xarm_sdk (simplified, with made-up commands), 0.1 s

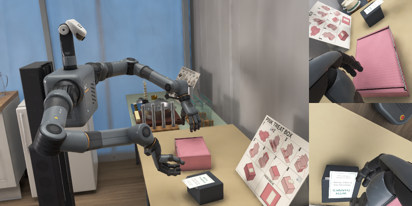R 536 -272 922, 94 6 -34, -34 32 -88, 34, tips 17 21 124, 26 72 125, 6 72 124, -15 72 121. L 590 197 926, -4 8 -100, -53 84 9, 78, tips 16 1 124, 28 -94 125, 6 -94 125, -17 -94 121. Base. Camera 552 -1528 1562, -8 96 -28, 100 6 -6
right.set_servo_cartesian([536.0, -271.7, 921.7, -111.2, 18.6, -93.7])
right.set_gripper_position(301)
right.move_thumb(16.7, 21.5, 123.8)
right.move_index(25.8, 72.3, 124.9)
right.move_middle(5.6, 71.7, 124.3)
right.move_ring(-14.9, 72.3, 120.8)
left.set_servo_cartesian([589.9, 197.3, 925.5, 174.8, 0.4, -147.6])
left.set_gripper_position(693)
left.move_thumb(16.3, 1.0, 123.8)
left.move_index(27.9, -93.6, 124.6)
left.move_middle(5.6, -93.9, 124.7)
left.move_ring(-16.8, -93.8, 121.4)
base.move(0.0, 0.0, 0.0)

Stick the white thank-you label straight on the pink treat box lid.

right.set_servo_cartesian([535.0, -291.8, 910.0, -107.6, 10.6, -83.2])
right.set_gripper_position(297)
right.move_thumb(16.6, 21.5, 123.8)
right.move_index(25.7, 72.3, 124.9)
right.move_middle(5.6, 71.6, 124.4)
right.move_ring(-14.9, 72.2, 120.8)
left.set_servo_cartesian([590.1, 197.4, 925.1, 174.8, 0.4, -147.6])
left.set_gripper_position(695)
left.move_thumb(16.5, 1.7, 123.6)
left.move_index(27.7, -93.8, 124.6)
left.move_middle(5.6, -94.1, 124.7)
left.move_ring(-17.3, -94.0, 121.4)
